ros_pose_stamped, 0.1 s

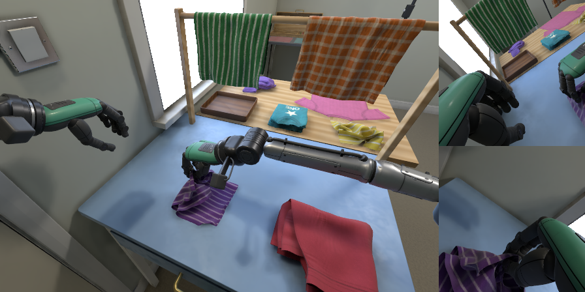R 512 125 869, 12 27 -96, 37 88 29, 0, tips 16 43 123, 22 55 126, 4 52 124, -13 48 122, -28 51 109. L 472 276 1018, 28 -22 -93, -87 36 -35, 24, tips 15 -27 124, 21 -66 125, 4 -67 125, -12 -67 121, -27 -69 109. Base. Head 6 32. Camera 155 9 1282, 76 8 -64, 10 -100 -1
right_pose: {position: {x: 0.5121, y: 0.1247, z: 0.8692}, orientation: {x: 0.195, y: 0.970, z: 0.144, w: 0.032}}
right_gripper: {position: 0.0000}
right_thumb: {thumb_x: 0.0160, thumb_y: 0.0427, thumb_z: 0.1229}
right_index: {index_x: 0.0218, index_y: 0.0551, index_z: 0.1256}
right_middle: {middle_x: 0.0045, middle_y: 0.0518, middle_z: 0.1244}
right_ring: {ring_x: -0.0127, ring_y: 0.0485, ring_z: 0.1216}
right_little: {little_x: -0.0275, little_y: 0.0507, little_z: 0.1094}
left_pose: {position: {x: 0.4721, y: 0.2761, z: 1.0180}, orientation: {x: -0.540, y: 0.822, z: -0.171, w: 0.059}}
left_gripper: {position: 0.0244}
left_thumb: {thumb_x: 0.0151, thumb_y: -0.0270, thumb_z: 0.1241}
left_index: {index_x: 0.0210, index_y: -0.0661, index_z: 0.1252}
left_middle: {middle_x: 0.0038, middle_y: -0.0668, middle_z: 0.1248}
left_ring: {ring_x: -0.0122, ring_y: -0.0669, ring_z: 0.1214}
left_little: {little_x: -0.0275, little_y: -0.0686, little_z: 0.1094}
base: {forward: 0.0000, left: 0.0000, turn_left: 0.000}
head: {pan: 0.100, tilt: 0.551}

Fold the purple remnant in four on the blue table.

right_pose: {position: {x: 0.5072, y: 0.1123, z: 0.8644}, orientation: {x: 0.195, y: 0.970, z: 0.144, w: 0.031}}
right_thumb: {thumb_x: 0.0171, thumb_y: 0.0577, thumb_z: 0.1167}
right_index: {index_x: 0.0204, index_y: 0.0436, index_z: 0.1212}
right_middle: {middle_x: 0.0048, middle_y: 0.0496, middle_z: 0.1230}
right_ring: {ring_x: -0.0127, ring_y: 0.0484, ring_z: 0.1216}
right_little: {little_x: -0.0276, little_y: 0.0506, little_z: 0.1094}
left_pose: {position: {x: 0.4720, y: 0.2760, z: 1.0180}, orientation: {x: -0.540, y: 0.822, z: -0.171, w: 0.059}}
left_gripper: {position: 0.0248}
left_thumb: {thumb_x: 0.0149, thumb_y: -0.0267, thumb_z: 0.1242}
left_index: {index_x: 0.0210, index_y: -0.0669, index_z: 0.1252}
left_middle: {middle_x: 0.0038, middle_y: -0.0672, middle_z: 0.1247}
left_ring: {ring_x: -0.0122, ring_y: -0.0670, ring_z: 0.1214}
left_little: {little_x: -0.0274, little_y: -0.0684, little_z: 0.1094}
head: {pan: 0.098, tilt: 0.551}
